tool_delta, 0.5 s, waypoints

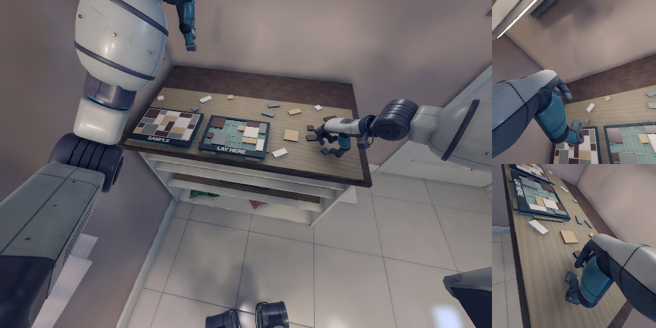R 311 577 454, 1 100 -1, -56 1 83, 16, tips 24 33 133, 26 83 135, 9 54 93. L -161 278 620, 0 100 0, 16 0 -99, 33, tips 23 -22 138, 24 -95 140, 9 -54 93. Base. Camera 615, 0 84 55, 100 0 0

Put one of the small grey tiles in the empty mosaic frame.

R500500517500500501500t500501500i500500500m500500499 L500500500500500500501t500500500i500500500m500500500 B500500500
